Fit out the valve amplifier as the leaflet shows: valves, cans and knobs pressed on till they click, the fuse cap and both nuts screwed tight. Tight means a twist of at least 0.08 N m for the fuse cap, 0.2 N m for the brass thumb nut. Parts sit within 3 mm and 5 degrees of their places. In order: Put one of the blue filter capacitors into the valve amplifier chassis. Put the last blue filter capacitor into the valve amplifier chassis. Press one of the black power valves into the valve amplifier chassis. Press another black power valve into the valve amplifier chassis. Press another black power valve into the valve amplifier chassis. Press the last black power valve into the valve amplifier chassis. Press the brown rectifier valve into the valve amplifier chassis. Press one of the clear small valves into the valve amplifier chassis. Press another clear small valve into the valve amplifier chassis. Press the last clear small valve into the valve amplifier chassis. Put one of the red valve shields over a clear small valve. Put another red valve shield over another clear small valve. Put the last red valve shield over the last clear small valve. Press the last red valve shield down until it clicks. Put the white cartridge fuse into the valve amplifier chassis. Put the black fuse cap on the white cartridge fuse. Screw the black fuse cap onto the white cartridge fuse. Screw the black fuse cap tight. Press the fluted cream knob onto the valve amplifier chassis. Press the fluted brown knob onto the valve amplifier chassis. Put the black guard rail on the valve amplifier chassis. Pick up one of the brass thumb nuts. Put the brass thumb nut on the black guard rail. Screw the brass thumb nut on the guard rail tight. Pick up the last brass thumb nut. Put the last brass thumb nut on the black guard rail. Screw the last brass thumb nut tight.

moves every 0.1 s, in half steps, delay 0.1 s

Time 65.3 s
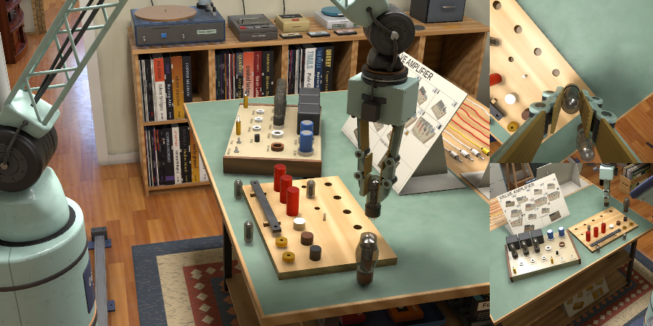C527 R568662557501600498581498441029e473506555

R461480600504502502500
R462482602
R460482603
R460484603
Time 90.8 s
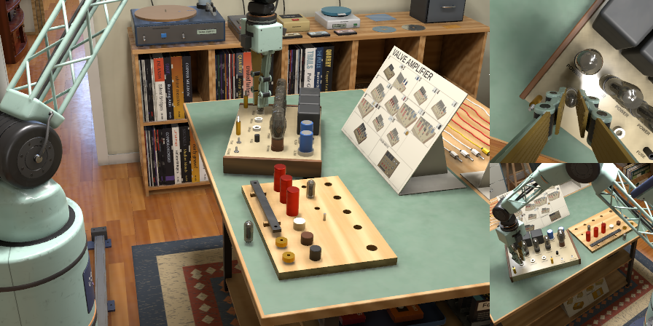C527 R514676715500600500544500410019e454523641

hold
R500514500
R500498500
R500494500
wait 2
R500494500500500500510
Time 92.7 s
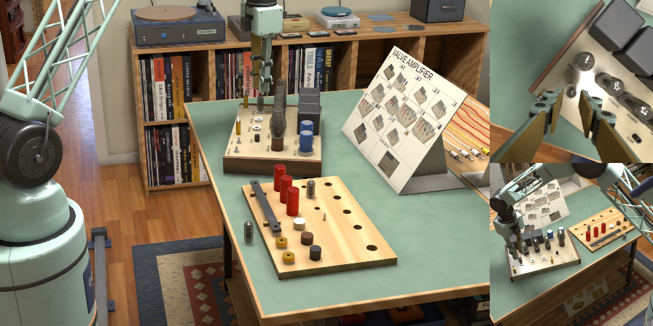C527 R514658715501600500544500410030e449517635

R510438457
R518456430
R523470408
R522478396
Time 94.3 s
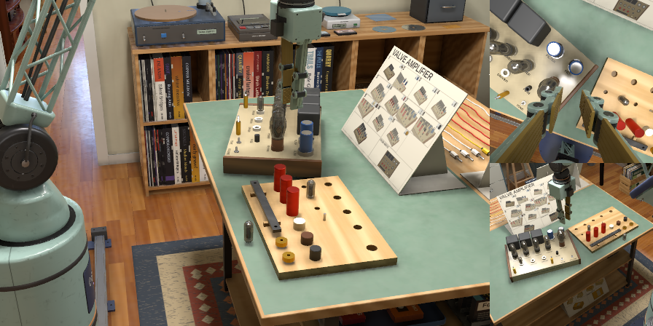C527 R533645636500600502544502410034e446496589

R526512394
R524522395
R525534400496502498500
R524552410
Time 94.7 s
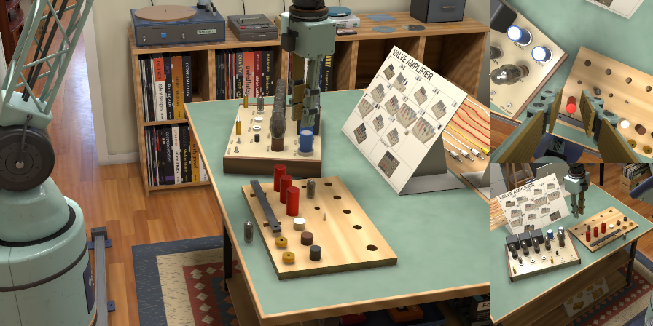C527 R538650611500600502544502410034e450495577

R519570420
R513580443
R507580467
R504566485
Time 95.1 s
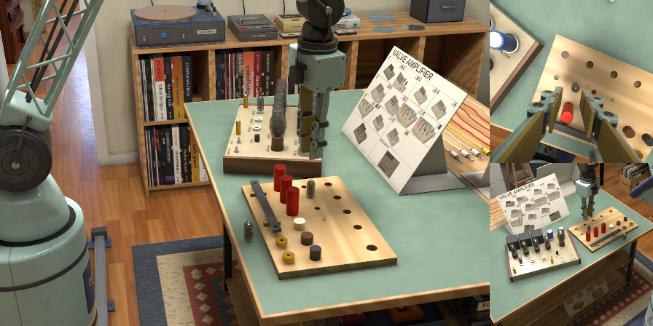C527 R541665598499600502543502410034e460499574

R502546496
R500524500497500499500
hold
hold
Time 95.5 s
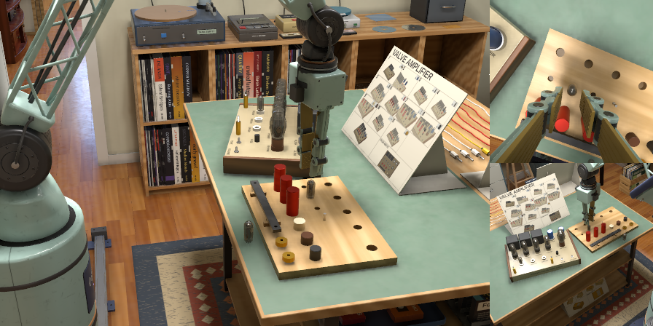C527 R542672597499600500543500410034e464502575

hold
hold
R500510500
R503522501
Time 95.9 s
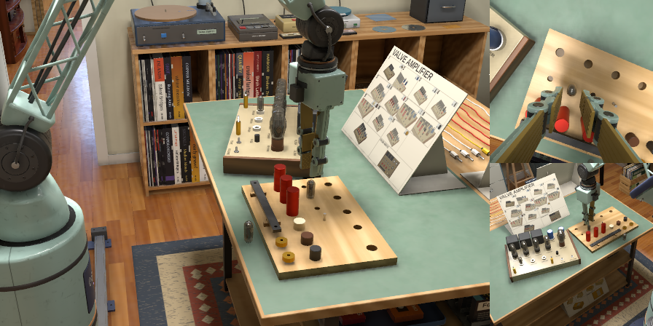C527 R542672597500600500543500410034e464501575

R503540501
R500550500
R500546500
R500534500
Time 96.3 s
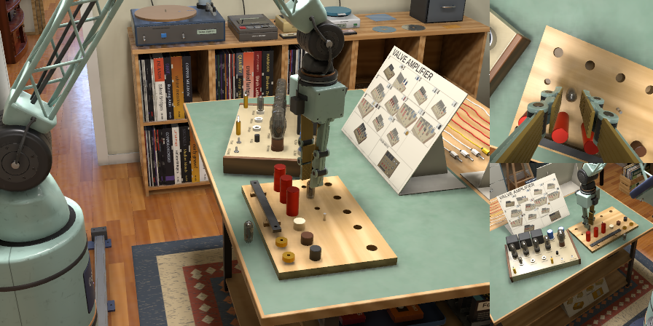C527 R542682597499600500543500410033e470506577

R500524500
R500516500
R500506500
R500502500
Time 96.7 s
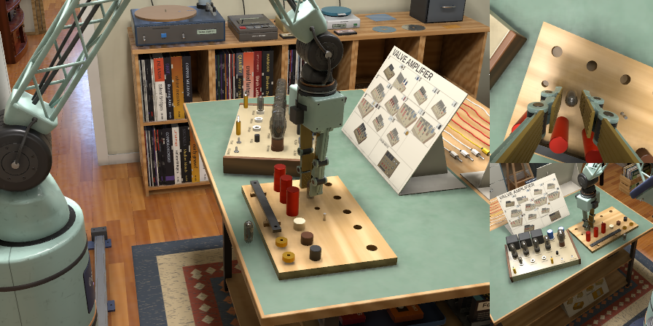C527 R542686597500600500543500410033e473508578

hold
R500500500500500500466
hold
R500502500
hold
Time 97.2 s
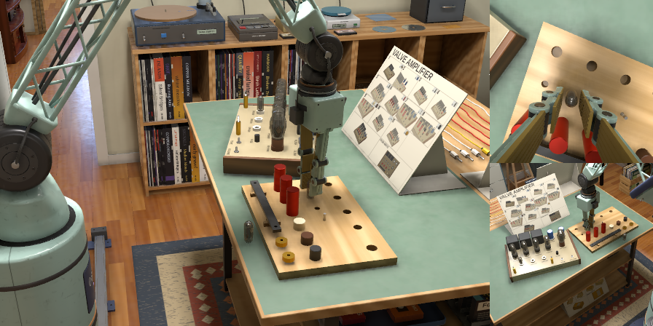C527 R542686597500600500543500410020e473508578

hold
hold
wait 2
R500490500
R500476500
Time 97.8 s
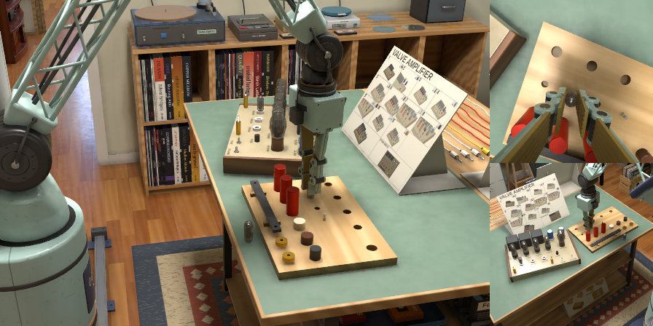C527 R542686597500600500543500410019e472507578

R499450503
R499430506
R494410513
R493400522
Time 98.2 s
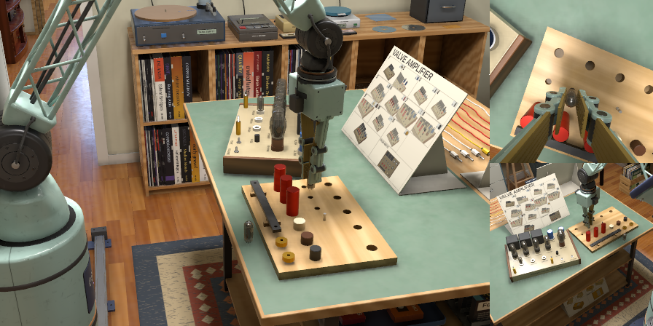C527 R542673598501600500543500410019e462501576

R490398535
R486404548
R483416564
R477428578
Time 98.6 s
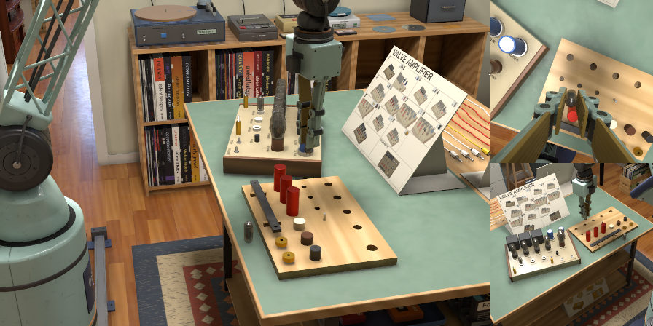C527 R539652606501600500543499410019e449494577

R476446590
R471460598
R470476604
R470488606
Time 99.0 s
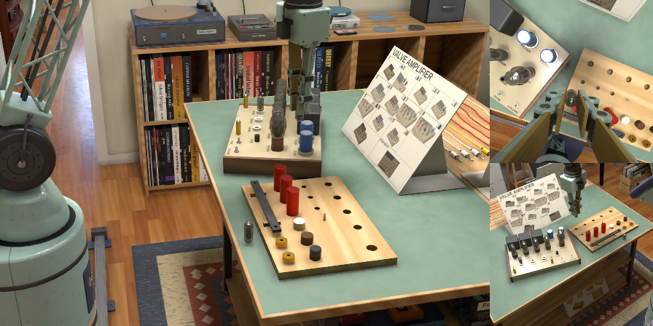C527 R534641626501600499543498410019e443493584

R470496606
R468498608
R468498608
R469500609
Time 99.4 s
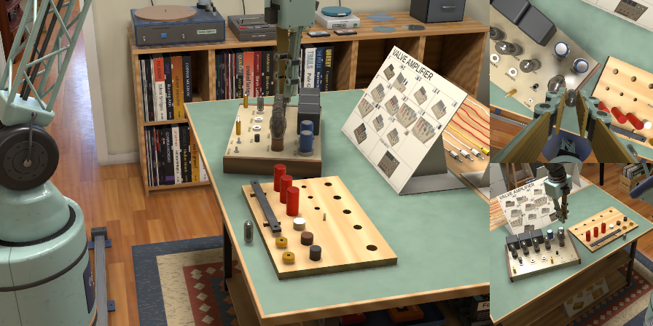C527 R527639649500600498543498410019e442495595

R471502608
R468506608
R469514605
R471524605
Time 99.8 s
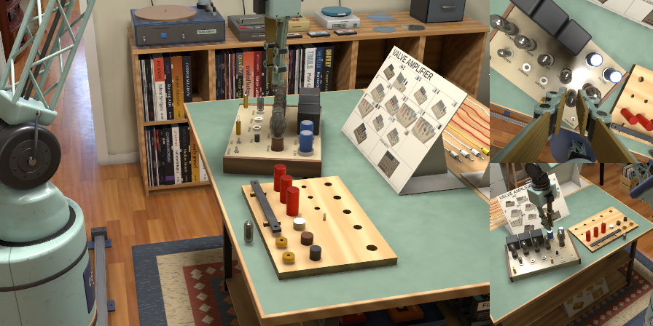C527 R521639669500600498543498410019e442498603

R474538601
R473554593
R477574578504498499500
R483588562
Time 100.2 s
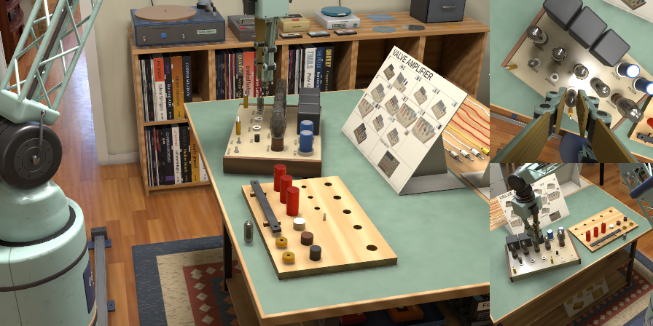C527 R515648692500600498543498410019e445507621

R489590538
R493580519
R497558507
R499538503
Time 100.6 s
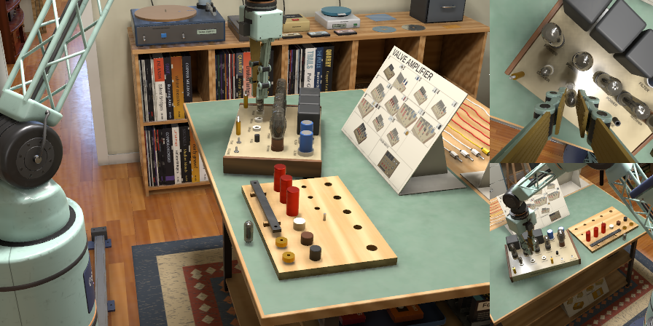C527 R513666699500600499544499410019e449513628

R500516500
hold
hold
hold
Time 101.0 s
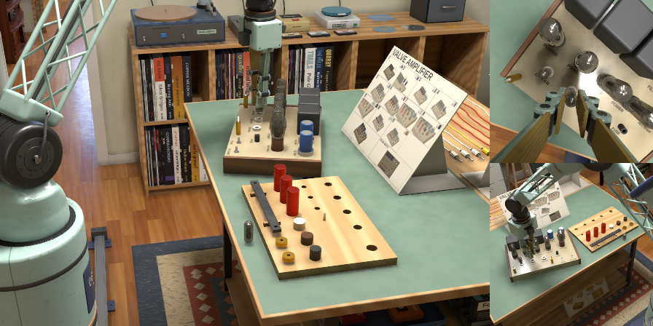C527 R513669699500600500544500410019e450513629

R500510500
R500520500
R501526502
R500524500
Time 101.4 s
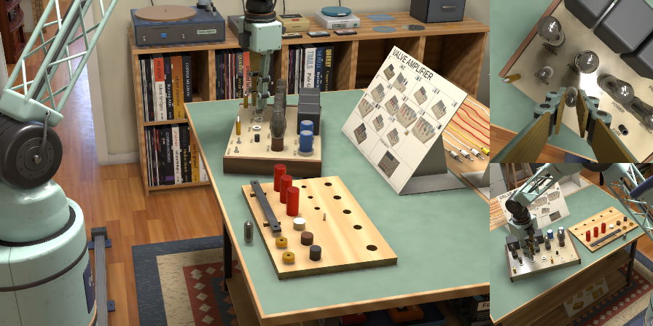C527 R513672699500600500544500410019e451515630

R500522500
R500518500
R503518501
R503520501
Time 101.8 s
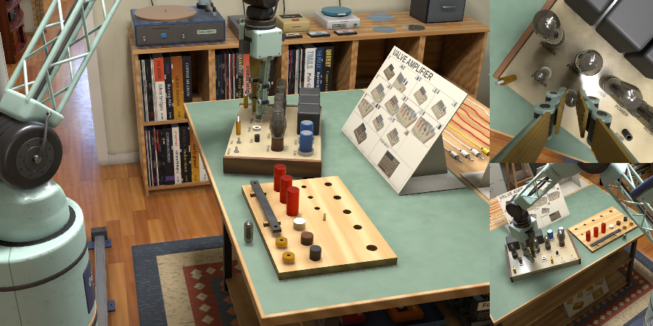C527 R512675699500600500544500410019e452516631

R501528502
R501534502
R501536502
hold
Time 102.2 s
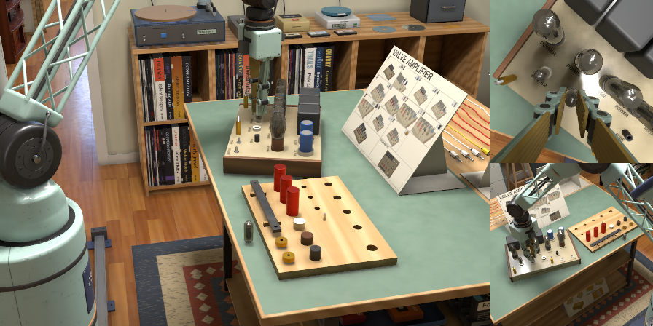C527 R512675699500600500544500410019e452516631

hold
R503516501
R503500501
R501496502
R501494502
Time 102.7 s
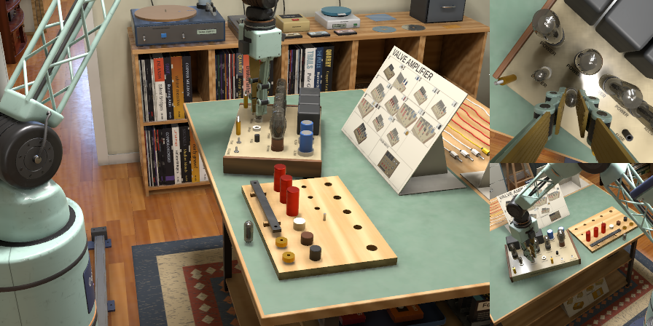C527 R512675699500600500544500410019e452516631

hold
hold
R503494501500500500510
hold
hold
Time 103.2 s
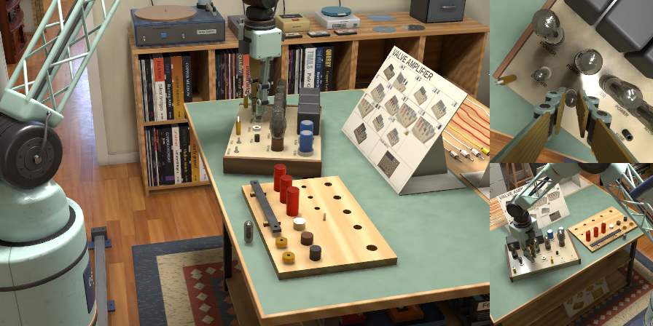C527 R513675699500600500544500410029e452516631

hold
R498496501
R498486501
R500466500
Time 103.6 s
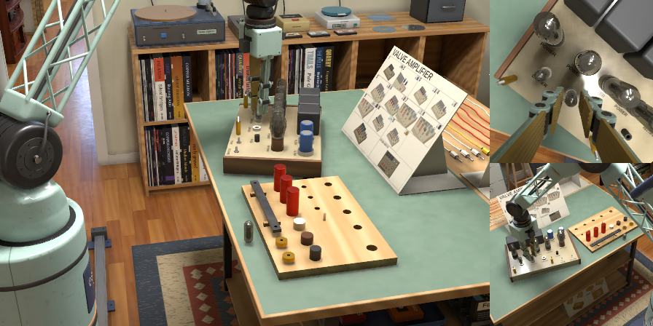C527 R513673699500600500544500410029e451515630

R502442499
R499422496
R499406491
R498408475
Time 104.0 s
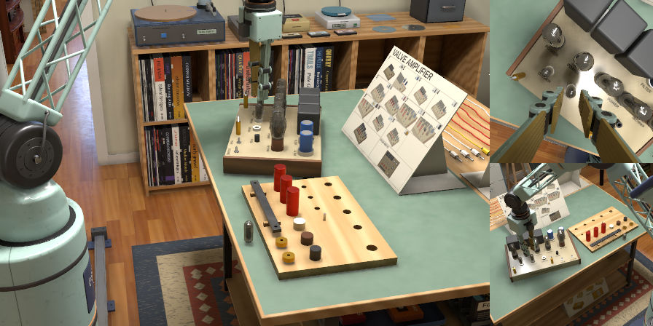C527 R513657698500600500544500410030e446509624

R497422449
R494446422
R494468403
R493490395
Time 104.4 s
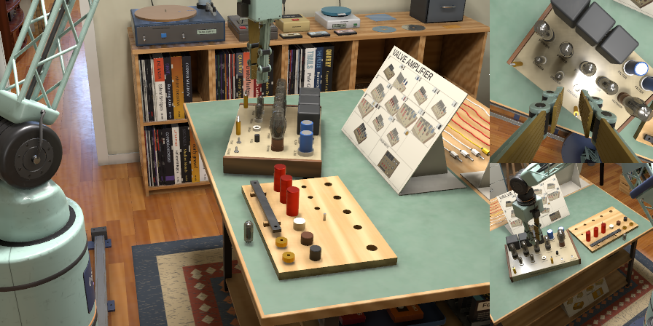C527 R512645684501600501544501410030e440500611

R493506392
R493514392
R493520392
R491524393
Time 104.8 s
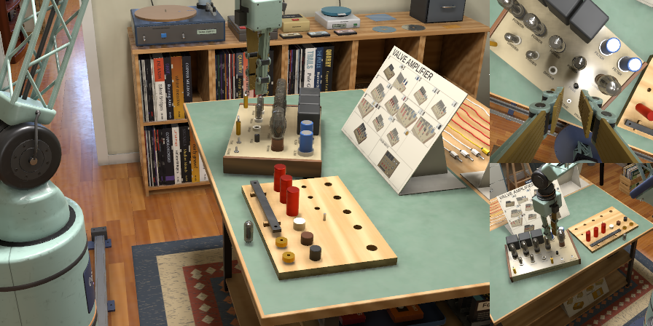C527 R510646663500600502544501410030e437495600

R493524395
R493526395
R493526395
R491526393496500501504
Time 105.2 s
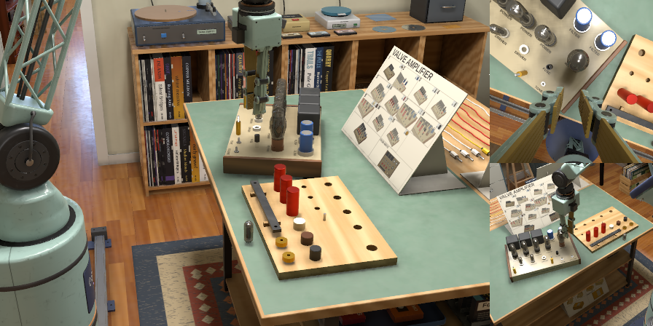C527 R508652641500600502544502410030e434491590

R491526393
R493526395
R493526395
R493526395
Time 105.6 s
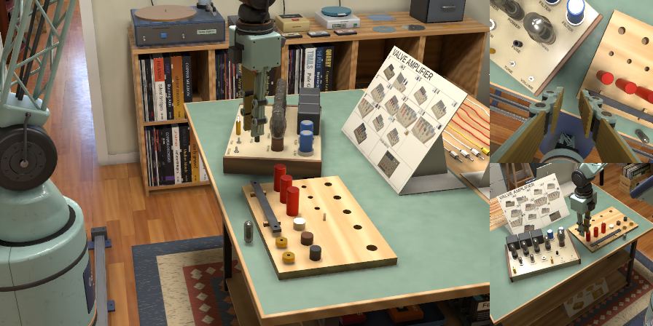C527 R507657618500600502544502410029e433489580

R493524395
R493524395
R491526393
R493528395
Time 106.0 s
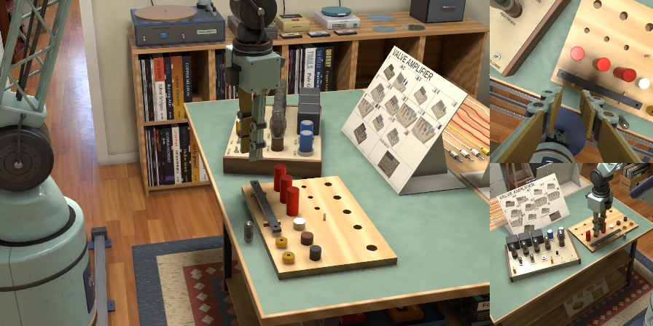C527 R505663593500600503544502410034e434487569

R493528395
R494528393
R493528395
R492530402
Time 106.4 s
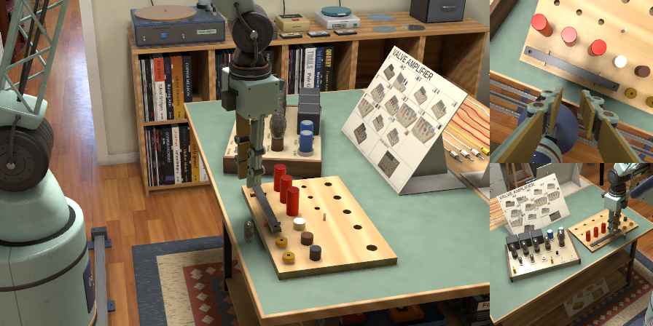C527 R503668573500600503544503410034e436487562

R494528415
R495526438
R496520462
R499514481
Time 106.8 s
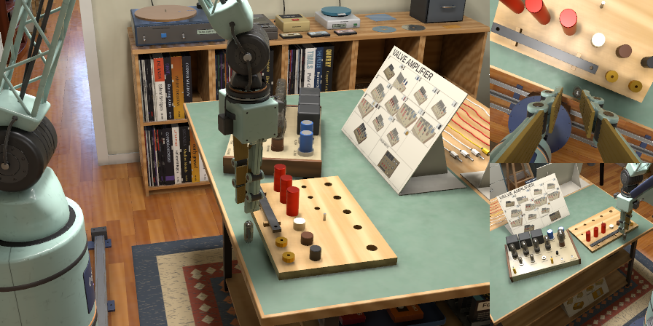C527 R502674556500600502544502410034e441489554

R500508493494498499500
hold
hold
hold
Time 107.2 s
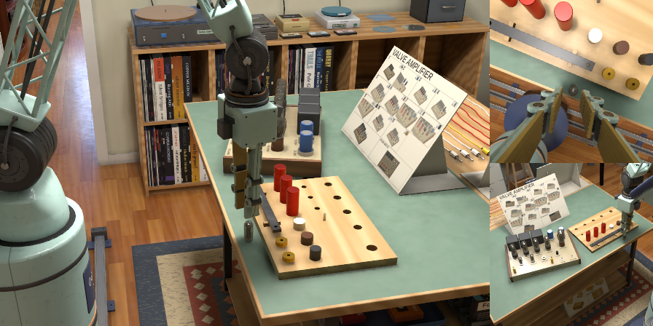C527 R502675555500600500545500411034e441489554

R502510499
R503522498
R506538498
R503548498
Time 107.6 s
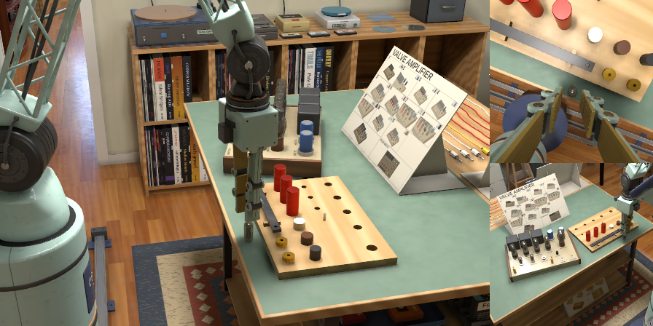C527 R503680555500600500545500411034e447491554

R502546499
R500534500
R500522500
R500516500500500500466
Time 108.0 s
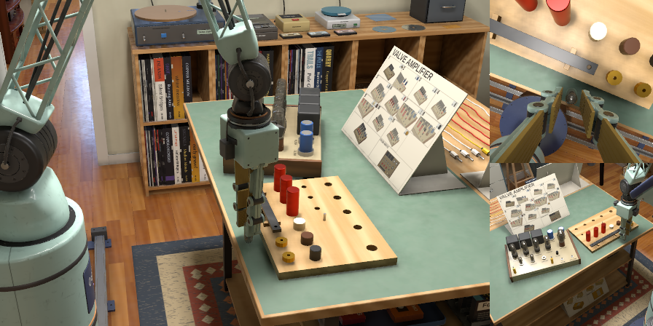C527 R503688555500600500545500411034e455495554

R500510500
hold
hold
hold
